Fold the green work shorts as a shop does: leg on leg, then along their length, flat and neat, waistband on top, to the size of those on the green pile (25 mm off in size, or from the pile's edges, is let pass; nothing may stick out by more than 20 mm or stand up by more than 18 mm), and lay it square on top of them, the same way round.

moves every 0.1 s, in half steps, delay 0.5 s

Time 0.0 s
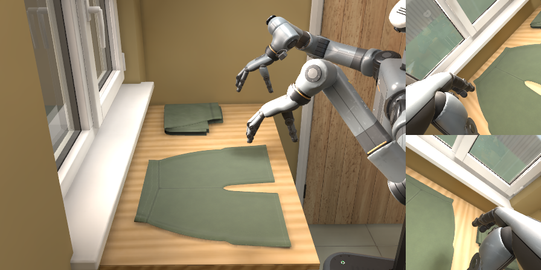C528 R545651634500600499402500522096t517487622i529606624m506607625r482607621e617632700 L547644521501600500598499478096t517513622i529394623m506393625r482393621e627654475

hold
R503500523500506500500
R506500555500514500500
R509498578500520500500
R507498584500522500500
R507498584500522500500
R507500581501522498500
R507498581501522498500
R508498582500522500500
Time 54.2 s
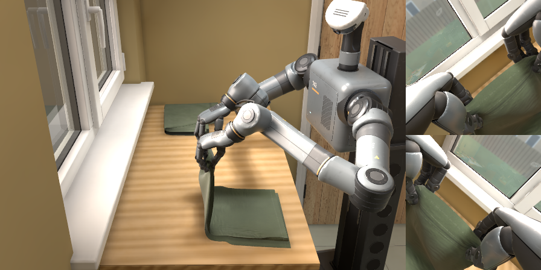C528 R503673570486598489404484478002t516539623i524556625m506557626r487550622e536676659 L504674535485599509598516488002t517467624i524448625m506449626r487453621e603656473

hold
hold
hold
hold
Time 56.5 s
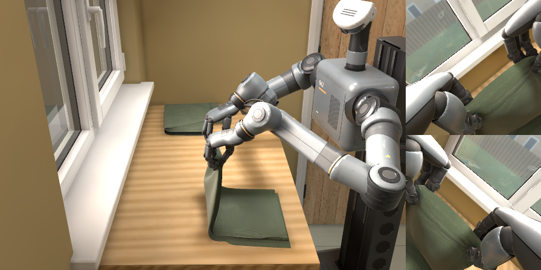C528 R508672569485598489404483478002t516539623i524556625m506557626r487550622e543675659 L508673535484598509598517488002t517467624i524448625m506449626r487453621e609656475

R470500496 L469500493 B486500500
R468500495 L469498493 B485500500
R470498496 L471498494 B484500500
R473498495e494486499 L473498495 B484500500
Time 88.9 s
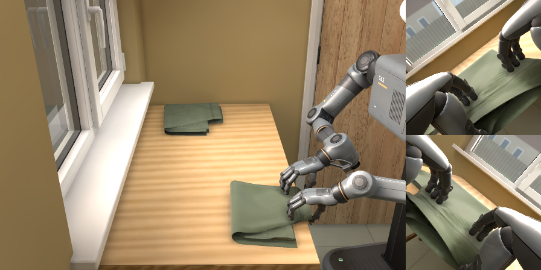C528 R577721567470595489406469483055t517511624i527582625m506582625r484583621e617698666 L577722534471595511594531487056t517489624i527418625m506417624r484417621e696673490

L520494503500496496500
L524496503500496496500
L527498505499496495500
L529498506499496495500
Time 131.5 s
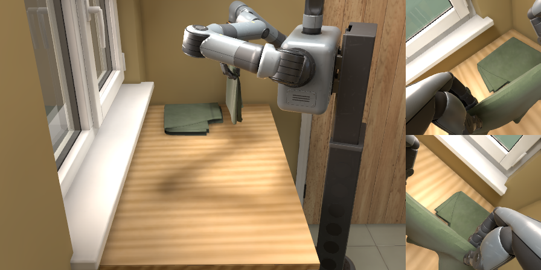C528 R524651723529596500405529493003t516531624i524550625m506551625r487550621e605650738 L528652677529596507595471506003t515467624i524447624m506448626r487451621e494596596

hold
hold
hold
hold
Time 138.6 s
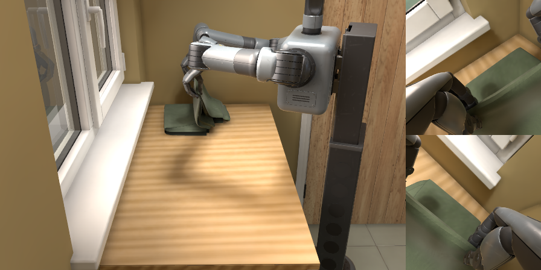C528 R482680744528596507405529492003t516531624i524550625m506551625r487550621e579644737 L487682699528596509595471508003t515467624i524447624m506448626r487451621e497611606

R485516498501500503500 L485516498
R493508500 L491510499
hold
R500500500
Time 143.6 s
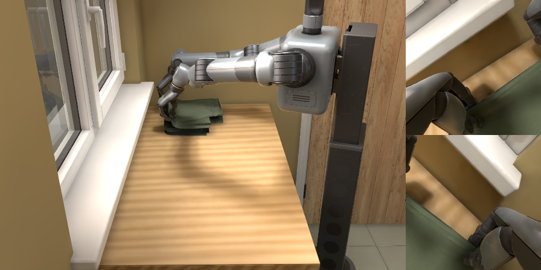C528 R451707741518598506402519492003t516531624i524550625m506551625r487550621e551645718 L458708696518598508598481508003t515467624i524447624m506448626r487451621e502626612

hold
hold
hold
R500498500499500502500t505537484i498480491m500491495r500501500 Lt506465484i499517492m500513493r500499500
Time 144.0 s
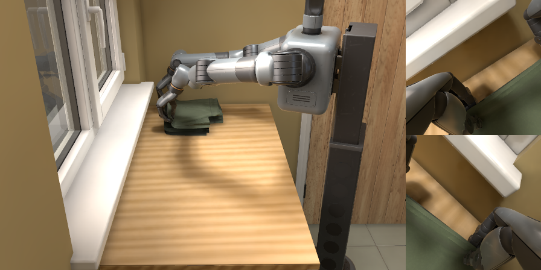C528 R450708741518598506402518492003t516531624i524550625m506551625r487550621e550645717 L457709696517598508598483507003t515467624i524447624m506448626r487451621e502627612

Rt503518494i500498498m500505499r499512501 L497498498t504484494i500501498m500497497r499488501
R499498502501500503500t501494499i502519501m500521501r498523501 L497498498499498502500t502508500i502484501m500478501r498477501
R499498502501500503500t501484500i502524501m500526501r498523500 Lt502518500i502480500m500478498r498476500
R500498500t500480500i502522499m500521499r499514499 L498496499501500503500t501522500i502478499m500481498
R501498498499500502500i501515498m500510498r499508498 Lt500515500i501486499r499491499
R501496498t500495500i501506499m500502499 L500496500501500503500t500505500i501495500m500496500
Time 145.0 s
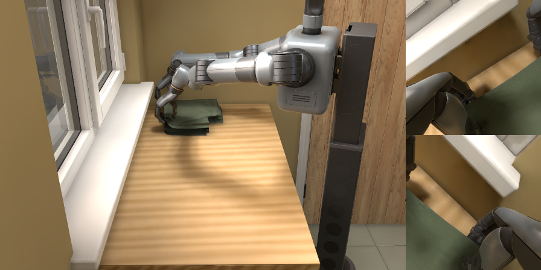C528 R450707741516599506402516492042t517517624i526575625m506577625r485574622e551645718 L456708696515599508598484508042t517483623i526424624m506424624r485425622e502627612

R501498498499500502500 L500498500501500503500
hold
R500498500501500503500 L500498500499500502500
hold
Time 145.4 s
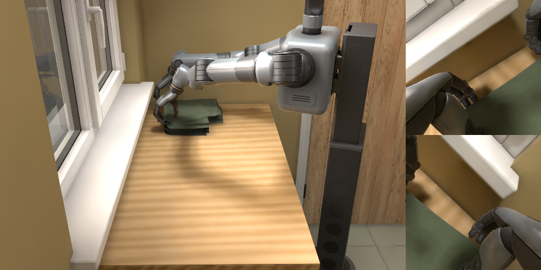C528 R450706741513599506401514492046t517516623i526578625m506578625r485577621e553646719 L456708696514599507599486508047t517485624i526422625m506422625r485422621e502627612

hold
hold
hold
L501500498
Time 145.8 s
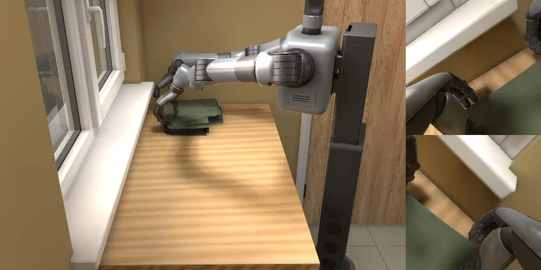C528 R450706741512599505401512492045t517516623i526578625m506578625r485578621e554647719 L456707696512599508599487508046t517484624i526422624m506422625r485422621e502626612

R501496498 L501496498
R504490498 L503488499
R507484500502500501500 L507480500499502502500
R512480500 L510476499
R514478499 L510476499499500502500
R517478499499500502500 L514476499499500502500
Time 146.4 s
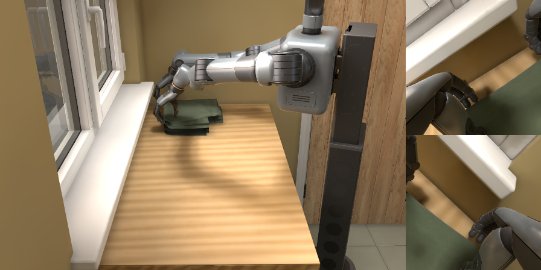C528 R450706741511599505401512492045t517516623i526578625m506578625r485578621e554647720 L456707696512599507599488508045t517484624i526422624m506422625r485422621e502626611

R522478499 L521476496499502502500
R529478499 L527474493499504502500e487474483
R536474499 L537474490499508502500e485470479
R546472498 L546472486497512501500
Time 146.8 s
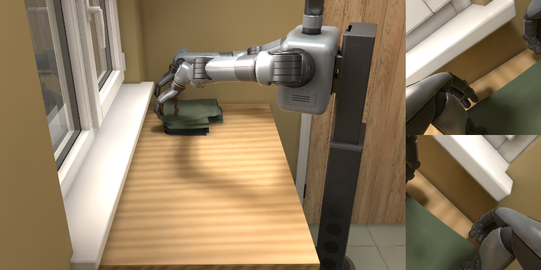C528 R451703741511599506401511492045t517516623i526578625m506578625r485578621e557648722 L457703696511599507599489508045t517484624i526422624m506422625r485422621e500623610

R555472498 L554474481498514499500
R559472499e560500532 L558474477500516500500
R562474498 L560478475499518502500
R560474497 L556480473497518501500
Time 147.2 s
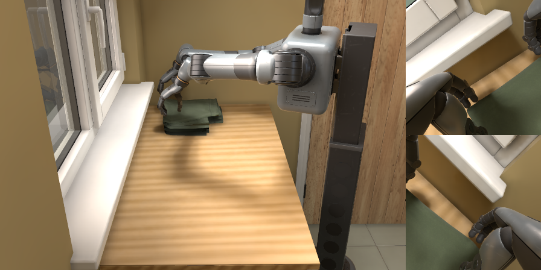C528 R457698741510599506401510492045t517516623i526578625m506578625r485578621e565649727 L462698695509599506599490506045t517484624i526422624m506422625r485422621e497618606

R559478499 L552482476497518501500e489476472
R557480499 L550484476497516501500e493476477
R556482501 L545488476497516501500e492482474
R554482500 L543488475499516502500e494484475
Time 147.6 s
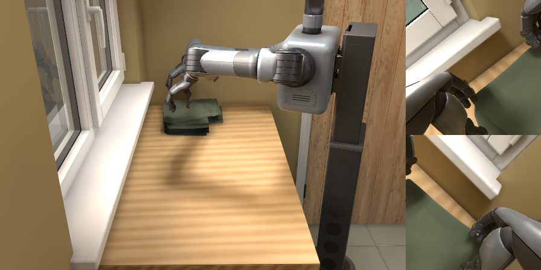C528 R469691741510599506401510493045t517516623i526578625m506578625r485578621e578650734 L474692690509600504599491494045t517484624i526422624m506422625r485422621e493613598

R552482499499502497500 L542488474499516502500
R554484500 L540488473499516502500
R553484502 L538490472499516502500
R551486501499500497500 L538490472499518502500
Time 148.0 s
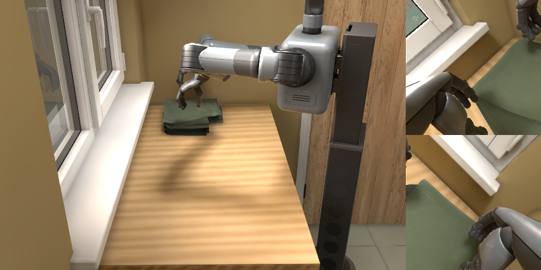C528 R482686740509599506401510493045t517516623i526578625m506578625r485578621e591649738 L485688685508600502598492482045t517484624i526422624m506422625r485422621e492608592

R548488501500502496500 L537492474497518501500
R547488500 L534494471497516501500e497486477
R545490499 L531496472499514502500e497486477
R544490501499502497500 L530496474501514503500e500490481
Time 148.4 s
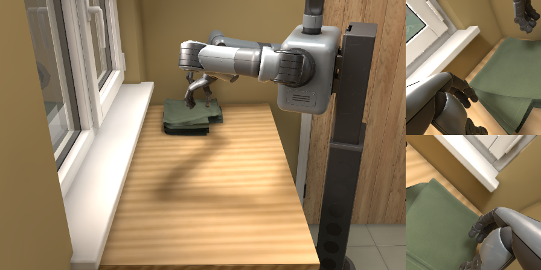C528 R493683741510599506401511494045t517516623i526577625m506578625r485578621e602647740 L494685679506600501595494470045t517484624i526422624m506422625r485422621e490606587

R543492503 L526498476501514503500
R539494501 L525498478499514502500
R528496501501500498500 L519500481499510502500
R513498501 L508500491500506500500
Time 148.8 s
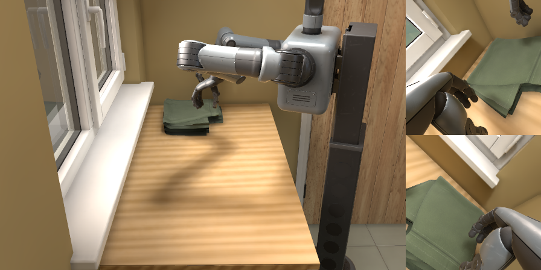C528 R504680741512599506401512495045t517516623i526577625m506578625r485578621e612645740 L502684673505600499590495458045t517484624i526422624m506422625r485422621e490603582

hold
hold
L500500500
hold
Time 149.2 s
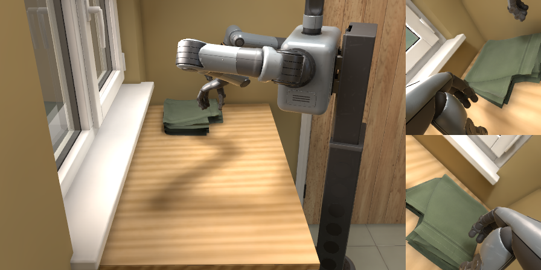C528 R513678741513599506401513496045t517516623i526577625m506578625r485578621e619643740 L508683667503600499586497449045t517484624i526422624m506422625r485422621e489602578

R498500499 L499500502500498500500
R481506500 L484504511500494500500
R462514505499500502500 L469508521501488498500
R451518508498500503500 L460512527501484498500
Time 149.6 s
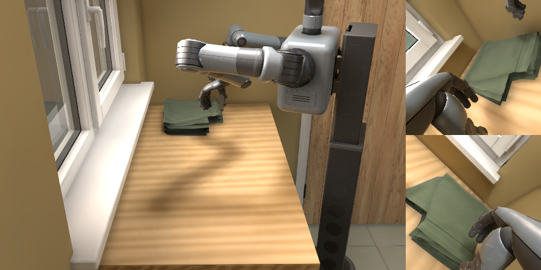C528 R514678741513599506401514496045t517516623i526577625m506578625r485578621e620643740 L508683667503600499585497447045t517484624i526422624m506422625r485422621e489602577

R449520506 L459512529501484498500e502508524
R450518505500500504500 L459512529503484499500e504510528
R450518505500500504500 L459510529503482499500e504512528
R449518506500500504500 L460512527503482499500
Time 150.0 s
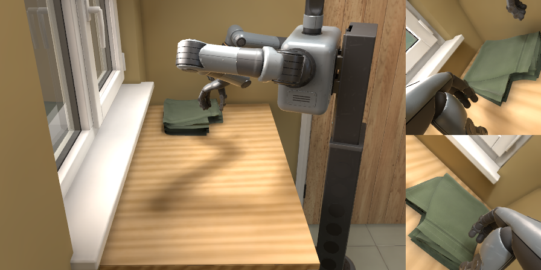C528 R511679741513599506401513496045t517516623i526577625m506578625r485578621e616644740 L506684668503600499587497450045t517484624i526422624m506422625r485422621e489603579

R447518505 L457512528502484501500
R447520505498500503500 L457514528501484498500
R447520505498500503500 L457514528503484499500
R450520505500500504500 L458514526503484499500
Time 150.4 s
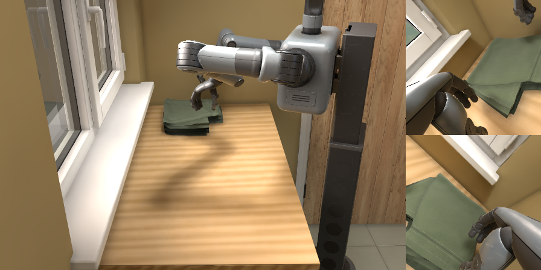C528 R500683743511599505401511496045t517516623i526577625m506578625r485578621e606647740 L497687675504600500592496461045t517484624i526422624m506422625r485422621e490606584

R451520503 L459514524503484499500e507512527
R453520504499500502500e477504491 L459514524502486501500e508510529
R453518504499500502500e456502487 L460516523502486501500e508514529
R455518505499500502500 L463516522503486499500
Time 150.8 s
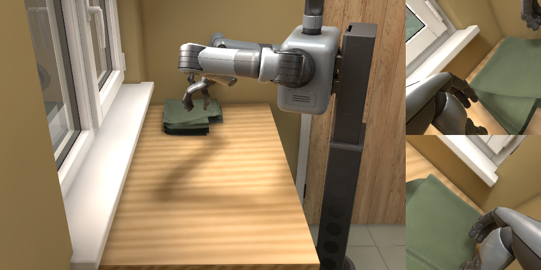C528 R489688744509600503401510495045t517516623i526577625m506578625r485578621e595650738 L488690681505600502596495473045t517484624i526422624m506422625r485422621e491610590

R457518504 L464514520503488499500
R460518504499500502500 L465518516501488498500
R460516504 L466516514503488499500
R461516502 L466514514503490499500
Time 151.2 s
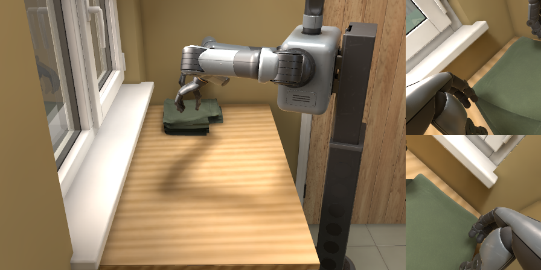C528 R478693745508600503400508495045t517516623i526577625m506578625r485578621e585651736 L479693687505600503599495484045t517484624i526422624m506422625r485422621e493613596

R461514502499500502500 L467514515501490498500
R466514502 L470516515501490498500
R470514503 L474516512502492501500
R478514501500500500500 L480516506502496501500
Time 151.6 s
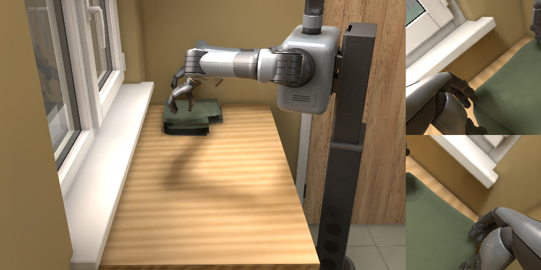C528 R468697746507600502400507495045t517516623i526577625m506578625r485578621e576651732 L471697691506600505600494494045t517484624i526422624m506422625r485422621e495617601

R484516500 L486516503502498501500
R490518501 L490518501e505506510
R493518500 L495520501500498500500
R496518500 L496522500
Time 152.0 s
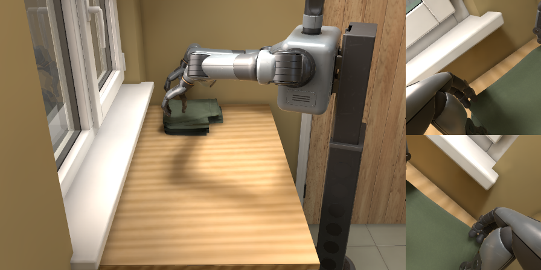C528 R460700746507600501400507494045t517516623i526577625m506578625r485578621e567650728 L464700694507600507600493502045t517484624i526422624m506422625r485422621e497621606

R497520501 L496524500
R498520499 L497522501
R498520499 L498524499
R498520499 L498524499
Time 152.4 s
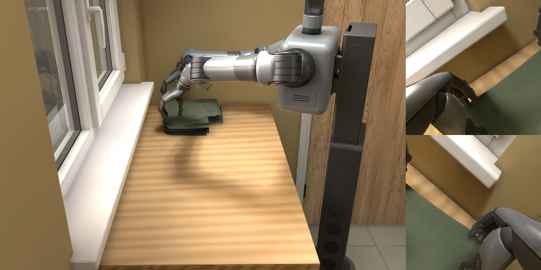C528 R457704746507600501400507494045t517516623i526577625m506578625r485578621e563650726 L461704695507600507600493503045t517484624i526422624m506422625r485422621e499623608

R500518500 L498520499
L501514498
R502510501
Lm500499501
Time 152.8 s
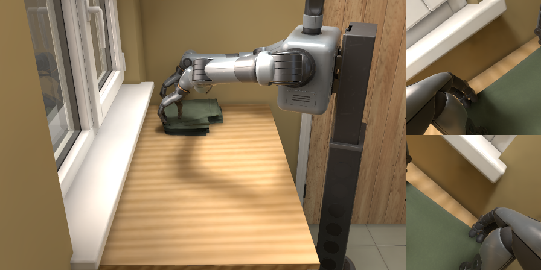C528 R456708746507600501400507494045t517516623i526577625m506578625r485578621e562650724 L460709695507600507600493504045t517484624i526422624m506422625r485422621e501627609

hold
Lm500498501
Rm500502500 Li500500501
Ri500500499
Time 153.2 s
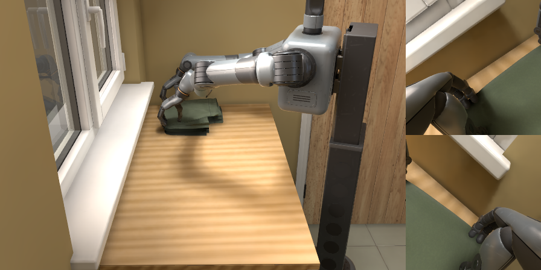C528 R456710746506600501400506494045t517516623i526578625m506577624r485578621e562651724 L460712695506600508600494504045t517484624i526423624m506423624r485422621e501628610

R500506500m500502501 L500504500m500498501
R502500501 L500492500t499500499
R502492501 L501480498m500498501
R503486499499502497500 L504472498501502498500
R503482499i500499501 L505468499
R501480498i500500501 L505468499500502500500t501500500i500500499m500501499e491474495
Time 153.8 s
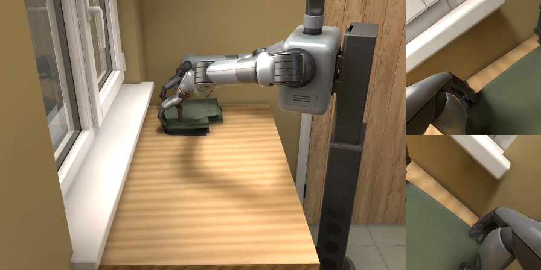C528 R456710746506600501400506494045t517516623i526578624m506577624r485578621e562651724 L460712695506600508600494504045t517484624i526423625m506423624r485422621e501628609

R501482498m500499500 L508474498
R501484498499500497500 L508480498498502499500t501500501
R502486497 L510486495498506499500
R500488496 L512486491500510500500
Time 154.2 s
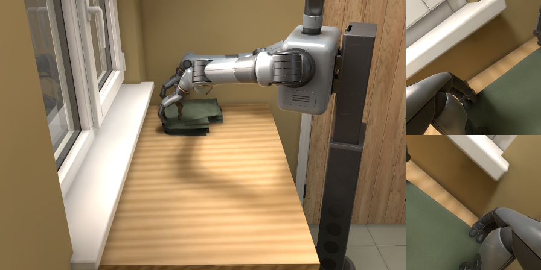C528 R456708746507600501400507495045t517516623i526578624m506578625r485578621e563650725 L460707695507599508600493503046t516484623i526423625m506421625r485422621e499625607

R501494494 L520488486499516502500
R502496492 L524488484499522502500
R503498488 L525490482499526502500
R503498480498498499500 L529490480499530502500
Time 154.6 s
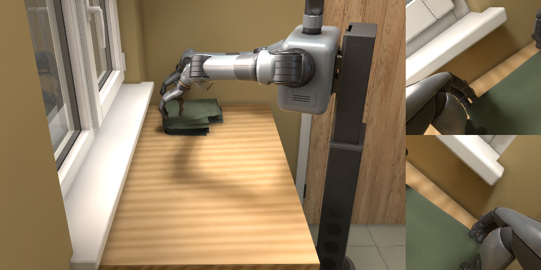C528 R457704746508600500400508495045t517516623i526578625m506578625r485578621e563649726 L462702695507600507600493501045t517484623i526423624m506422624r485422621e497621605

R502498473 L532492478499532502500e485476463
R504498467499498497500 L534494479499534502500
R504498467498500496500 L535494481497534501500
R503500469497500498500 L533496485499534502500
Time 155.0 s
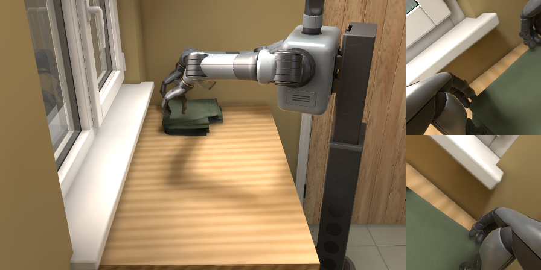C528 R457703744509600500400509495045t517516623i526578625m506578625r485578621e564650726 L466699692507600506599494488045t517484624i526423624m506422624r485422621e494618599

R502500471 L531498488499534502500
R503500476498498499500 L529500492499534502500
R502500482497498501500 L528498496499532502500
R501502491 L527500498499530502500e497488489
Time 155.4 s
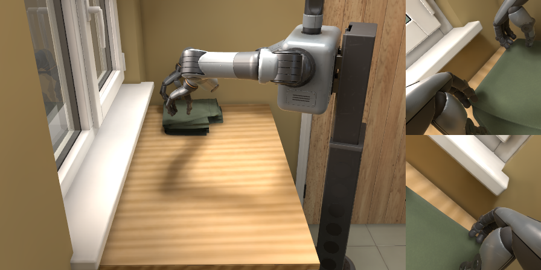C528 R458703738510599500401510494045t517516623i526578625m506578625r485578621e565651726 L473698687506600503593496464045t517484624i526423624m506422624r485422621e491613590

R499502495 L524502498499528502500e498488492
R500504496498500499500 L524502498499528502500e497494489
R500506496 L524502498501528503500e497492489
R498508496 L524504498501528503500
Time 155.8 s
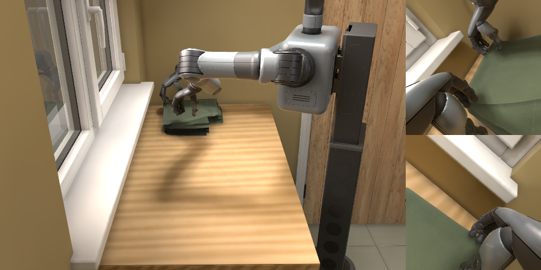C528 R458702733511599498401511493045t517516623i526578625m506578625r485578621e566653725 L480697685505600501581497441045t517484624i526423624m506422624r485422621e490612585

R499512497500498500500 L522506499500528500500
R498512499 L522506499500526500500
R498512499 L522506499502526501500
R498512499 L522506499501526503500
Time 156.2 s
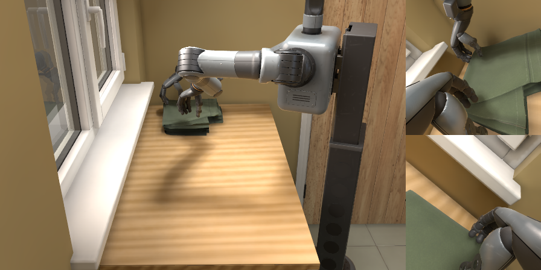C528 R458703731511599497401511493045t517516623i526578625m506578625r485578621e565653725 L485697684503600500566498425045t517484624i526423624m506422624r485422621e490610583

R498514499 L519506500501524503500
R498514499497500501500 L519506500500524500500
R498512499 L517508499500524500500
R498512499500498500500 L516508500502522501500
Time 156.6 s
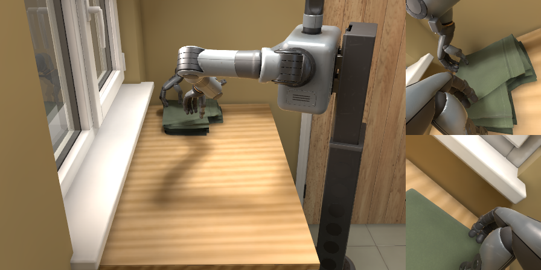C528 R458706731511599497401511492045t517516623i526578625m506578625r485578621e565653724 L490698684502600500549499413045t517484624i526423624m506422624r485422621e489609582

R498510499 L512506500502516501500
Rm500501500
R500506500m500501500 L500500500
hold
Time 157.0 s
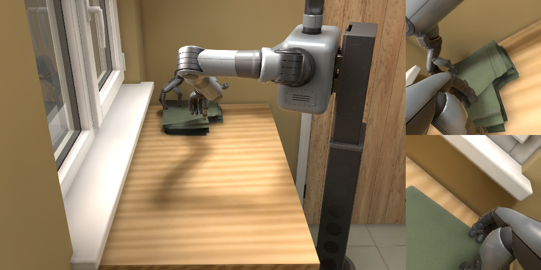C528 R457709731511599496401510492045t517516623i526578625m506577625r485578621e564654723 L495700684501600500532499405045t517484624i526423624m506422624r485422621e489608582

Rr500501500
Rm500502500
hold
Rr500501501 L497502501
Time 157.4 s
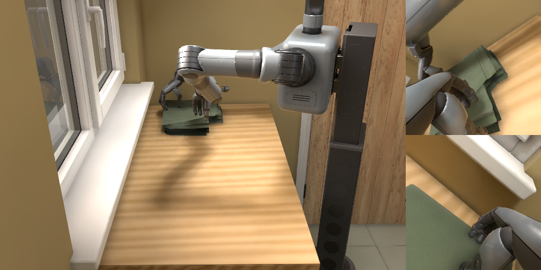C528 R457710731510599496401510491044t517516623i526577625m506577624r485577621e564654722 L497701684500600501523501403045t517484624i526423624m506422624r485422621e489608582

hold
Rm500502501
Rr500501500 L499500502
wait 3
Ri500501499m500503501
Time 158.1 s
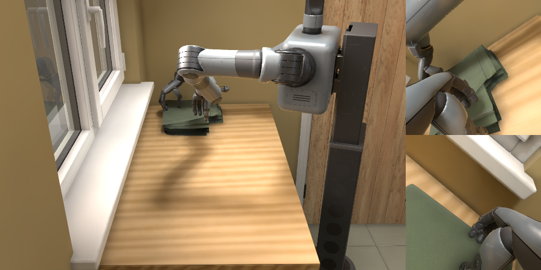C528 R457710731510599496401510491044t517516623i526577625m506577624r485577621e564654722 L496701684500600500523500403045t517484624i526423624m506422624r485422621e489609582

hold
R500502500
R503494499i500501500 L498504499498502499500
R503486499i500501501r500501500 L498508499
R503480499 L501508498501504498500
R504478498500498500500i500499500 L501508498
R502478497500496500500i500499500m500499500r500499500 L499508497501502498500
R502482497500496500500m500498499 L501508498501504498500
R502488497500496500500 L501510498
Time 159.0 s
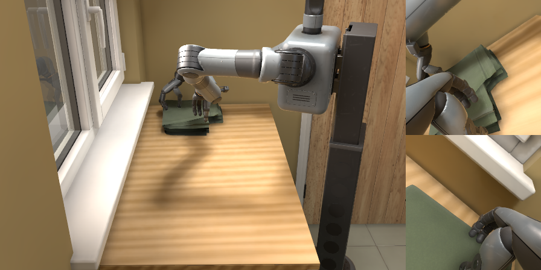C528 R457708731511599496401510491046t517516623i526578624m506579625r485578621e564654723 L496702684500600500522500402045t517484624i526423624m506422624r485422621e489608583

R505494491498494499500 L499510497500502500500
R504496479498494499500 L500510496499502497500
R504498467500492500500 L502510497499504497500
R504500455500490500500 L501510498
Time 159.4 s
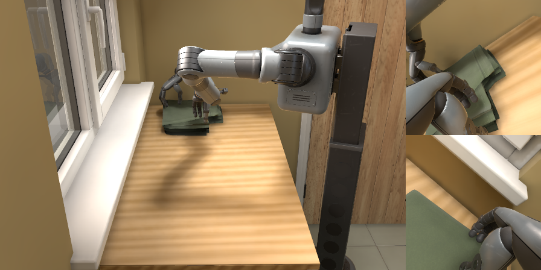C528 R458704730511599496401510489046t517516623i526578625m506579625r485578621e565653724 L496704684502600501519500402045t517484624i526423624m506422624r485422621e489610582

R506500452500490500500 L499510497500502500500
R504500455501492498500 L500512496501502498500
R502500466500494500500 L500512496501502498500
R499500478 L500510496500502500500
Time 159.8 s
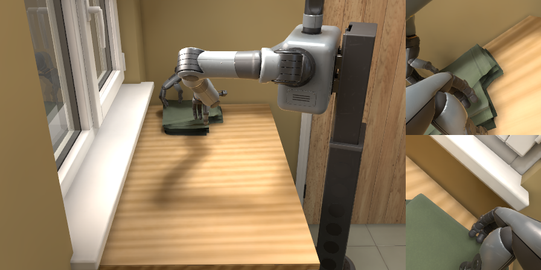C528 R458703726511599496402510484045t517516623i526578625m506578624r485578621e565653724 L497706683503600500517500401045t517484624i526423624m506422624r485422621e489611582

R500504488 L500510496500502500500
R500506493 L500510496501502498500
R499512495 L500510496501502498500
R498516496 L500510496500502500500
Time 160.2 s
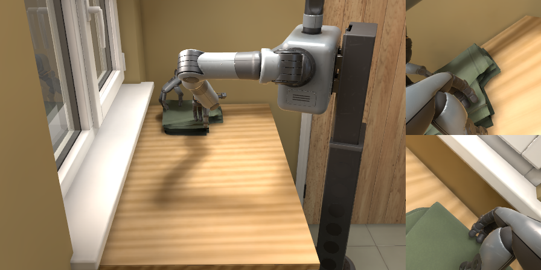C528 R459703717511599497403510478045t517516623i526578625m506578624r485578621e566655723 L497708682504600501516500401045t517484624i526423624m506422624r485422621e489612582

R499518497 L500510496500502500500
R498518499 L501510494
R498518499 L501508494498502499500
R497516498 L500508496
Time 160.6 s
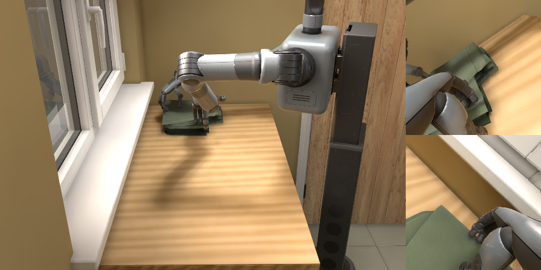C528 R459704715511599497403510478045t517516623i526578625m506578624r485578621e566656723 L497711681505600501514500401045t517484624i526423624m506422624r485422621e489614581

R498516499 L500510496
R498510499 Lm500501501
Rm500500501 Li500501501
Rr500501500
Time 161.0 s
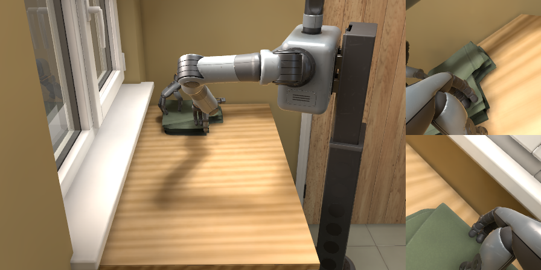C528 R458708714511599497403510478045t517516623i526578625m506578624r485577621e565657721 L497712680505600501513500401046t517484624i526422624m506422624r485422621e489615581

L500510496498500499500
Rm500501501
hold
R500502500 L500506496m500502501
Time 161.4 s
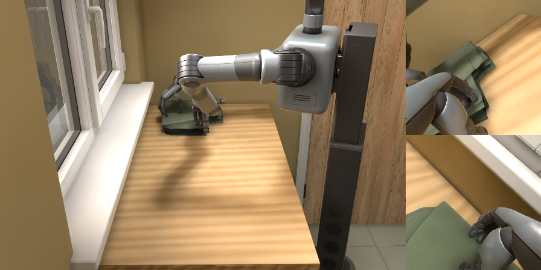C528 R458710714511599497403510478045t517516623i526577625m506577624r485577621e565657721 L497712680504600501512501401046t517484624i526422625m506422624r485422621e489616581

R502494501m500502500 L500496496498500499500e500482504
R502484501501500498500 L500484496i500502499e499474502
R503478499e502490513 L500474496500498500500m500502500e499478495
R504474500 L500468496502498501500i500500499m500500499
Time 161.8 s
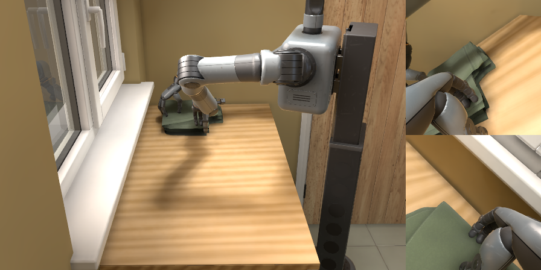C528 R458710714510599497403510478044t517516623i526577625m506577625r485578621e565657721 L497712680504600502512501401046t517484624i526422625m506422625r485422621e489616580

R506472501502500501500m500499500 L499470495503498502500i500499500m500499499
R509474501502502501500 L498476492503498502500
R510474504503502499500 L497482489503498502500
R514476508 L497484486503496502500
